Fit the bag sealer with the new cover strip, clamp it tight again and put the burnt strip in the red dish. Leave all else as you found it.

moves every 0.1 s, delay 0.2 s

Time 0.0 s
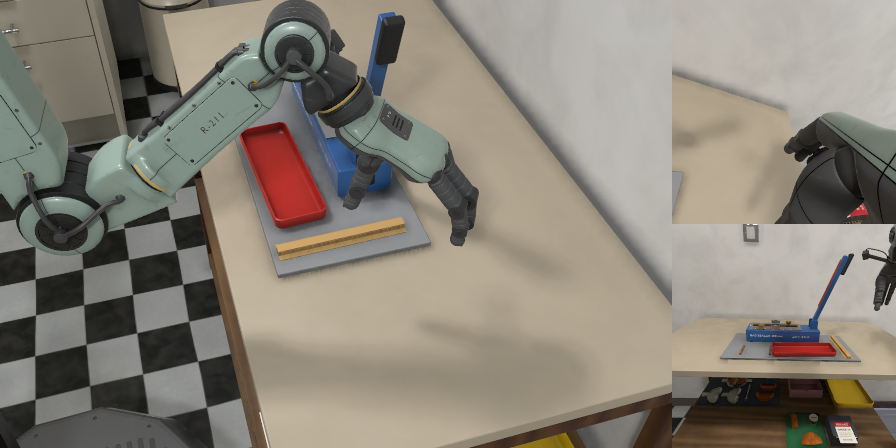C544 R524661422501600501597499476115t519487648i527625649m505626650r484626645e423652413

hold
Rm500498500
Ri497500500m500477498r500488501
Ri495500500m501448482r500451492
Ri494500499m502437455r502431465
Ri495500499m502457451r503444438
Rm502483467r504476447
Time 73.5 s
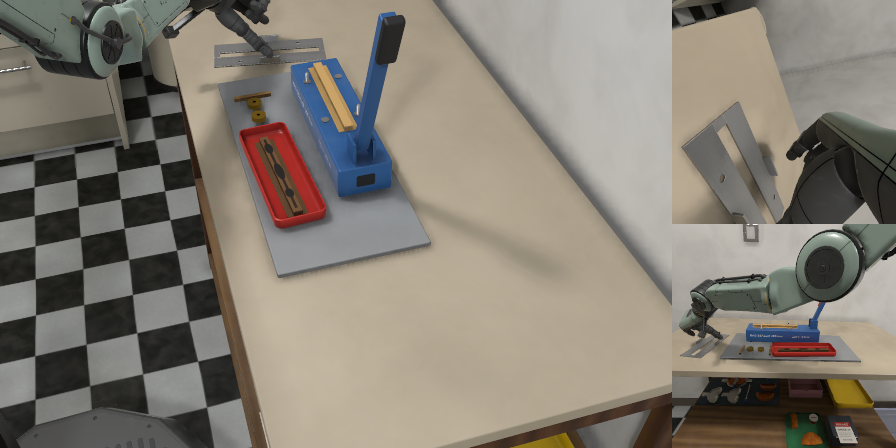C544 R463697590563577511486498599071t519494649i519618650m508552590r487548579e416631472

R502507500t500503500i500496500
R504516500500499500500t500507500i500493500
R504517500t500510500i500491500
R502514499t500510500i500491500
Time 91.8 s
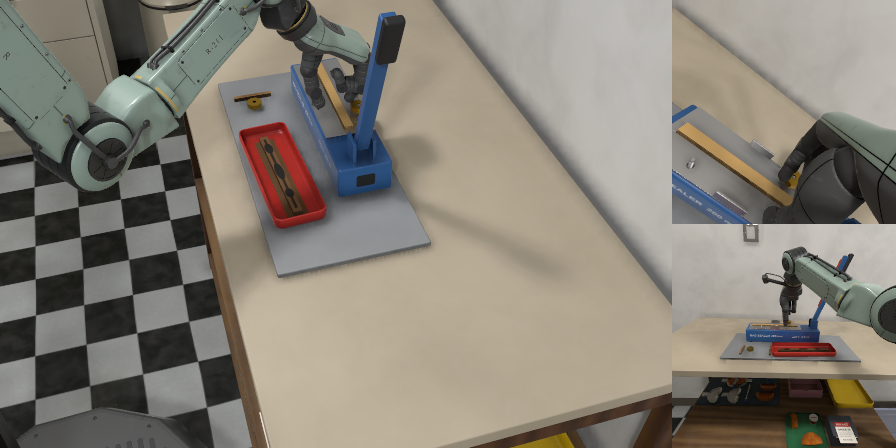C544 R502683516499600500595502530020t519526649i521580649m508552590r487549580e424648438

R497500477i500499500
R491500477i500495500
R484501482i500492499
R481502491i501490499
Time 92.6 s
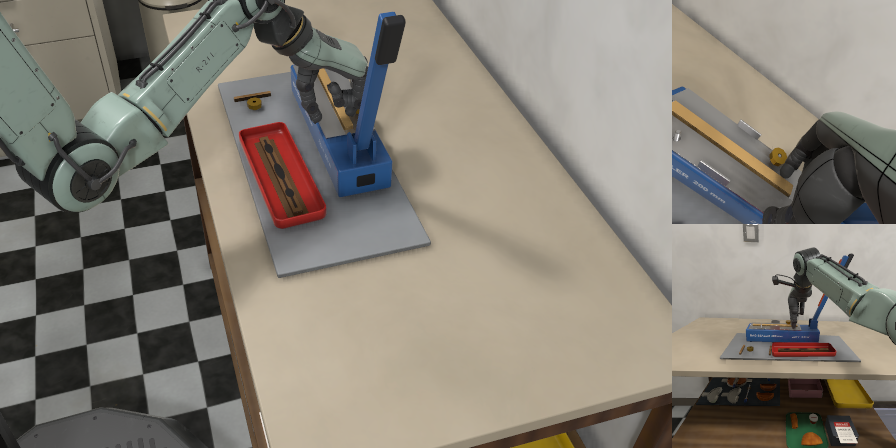C544 R499683507499600500595501530023t519526648i520584650m508552590r487549580e419650431

R516499517i499508501
R521501509i499511502
R522501497i498510501
R519499488i499504500
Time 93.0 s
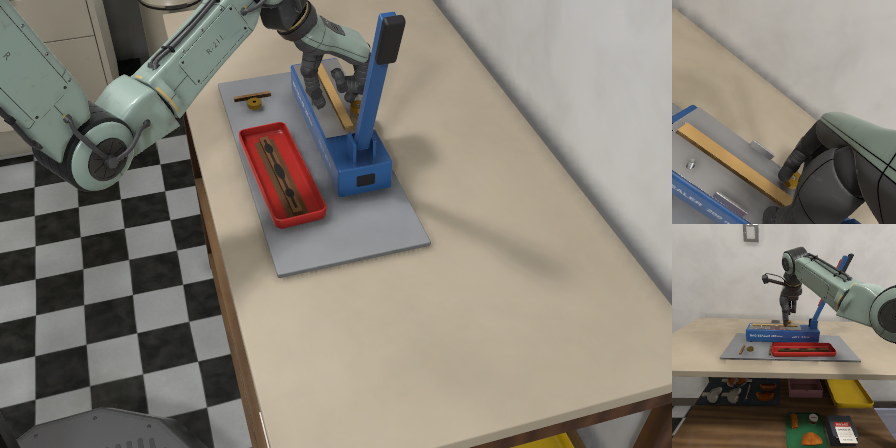C544 R502683516498600500595502530020t519526649i521579649m508552590r487549580e424648438

R510498490i500498500
hold
hold
hold
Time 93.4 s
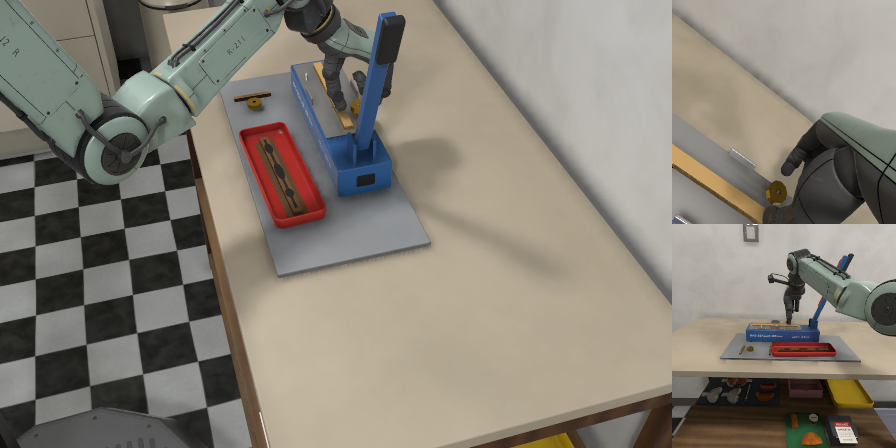C544 R510683513498600500595502530025t519526648i519588650m508552590r487549580e427646438

R489501488
R477501477
R474501480
R476501490i501494499
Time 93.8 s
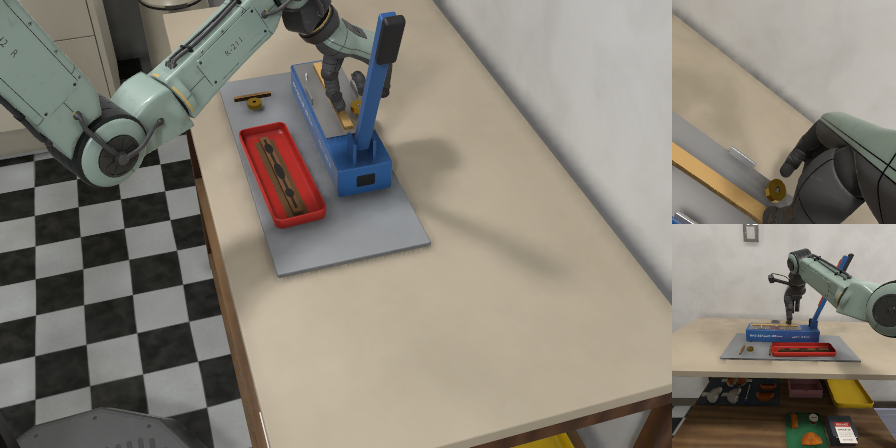C544 R509683513499600500595501530024t519526648i520587650m508552590r487549580e425648436

R486502506i501493499
R497501518i500498499
R504500523
R508500523i499504501
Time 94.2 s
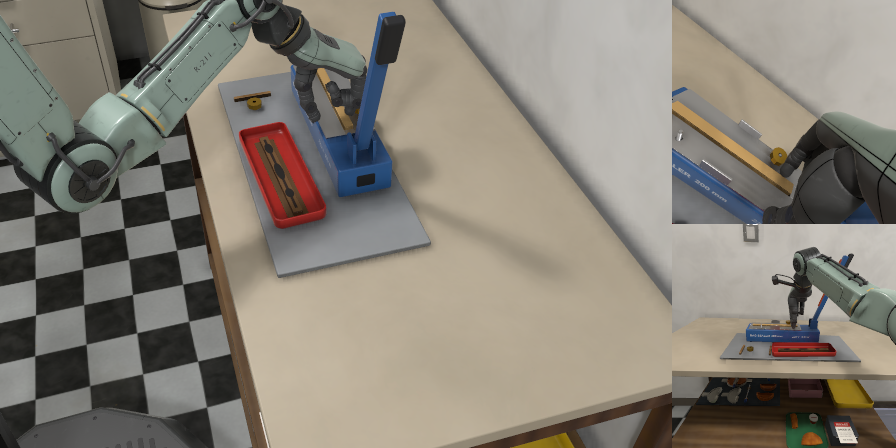C544 R499683507499600500595501530024t519526648i520586650m508552590r487549580e419650430

R515499517i499507502
R519501508i499509502
R515501495i499507501
R505500483i500501500
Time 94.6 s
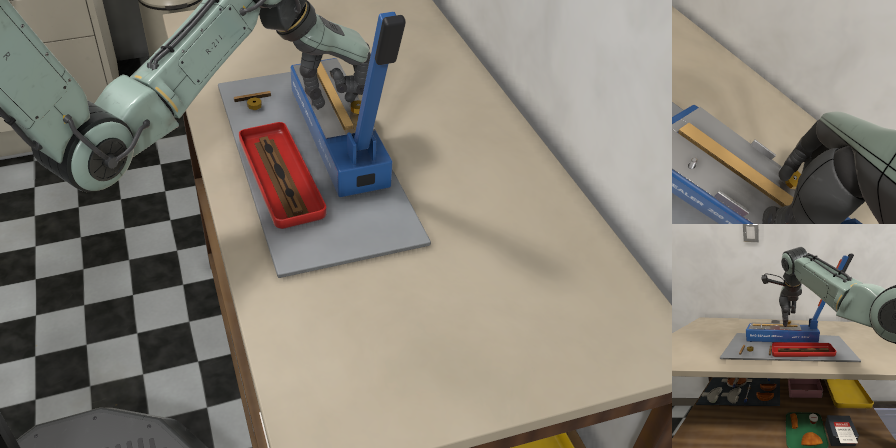C544 R502683516499600500595501530022t519526649i520582649m508552590r487549580e423648438

R496500477i500498500
R491500476
R484502481i500490499
R480503491i501489498
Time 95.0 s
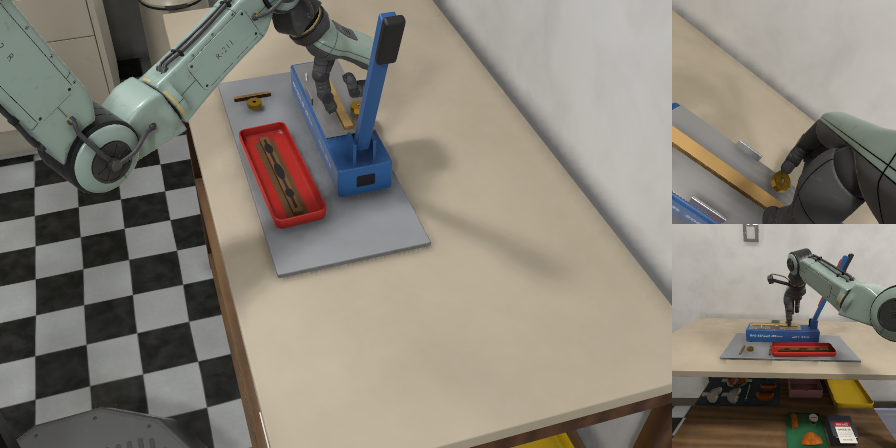C544 R506683512499600500595501530027t519526648i520592651m508552590r487549580e424648435

R486502506i501490498
R496500518i500499500
R503500523i500502501
R508500522i499504501
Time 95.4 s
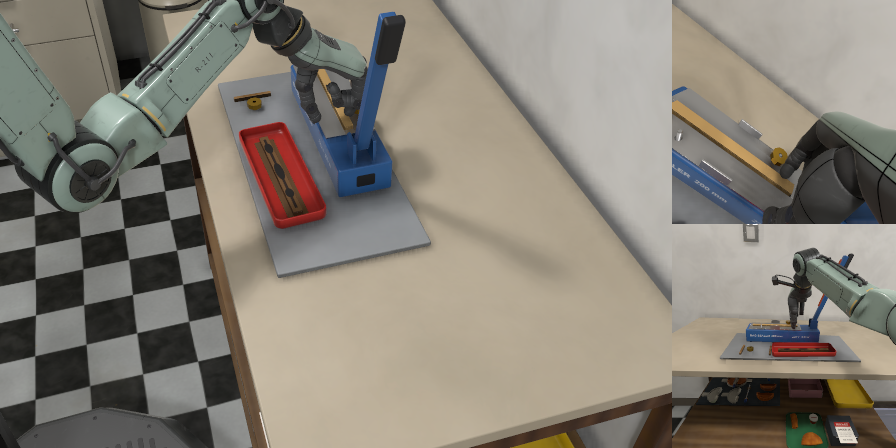C544 R499683507499600500595501530022t519526648i520583649m508552590r487549580e419650430

R515499516i499507501
R520501509i499509501
R522500497i499510501
R519498488i499503500
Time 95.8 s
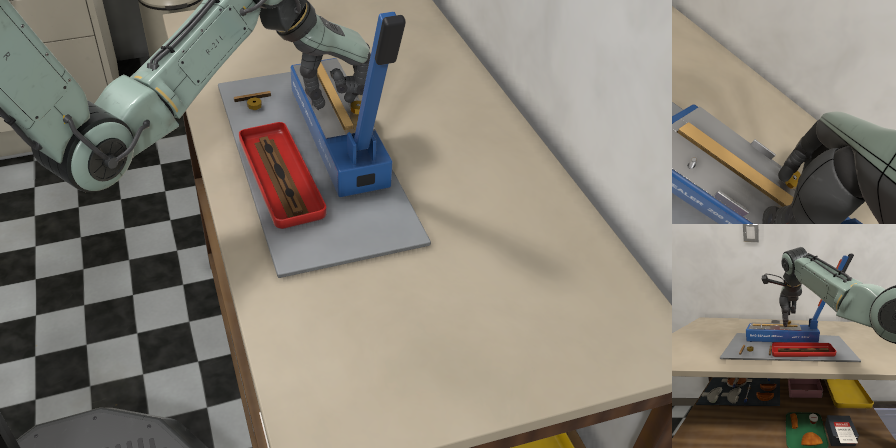C544 R502683516499600500595502530021t519526649i520580649m508552590r487549580e423648437

R510498490i500499500
Ri500497500
hold
hold
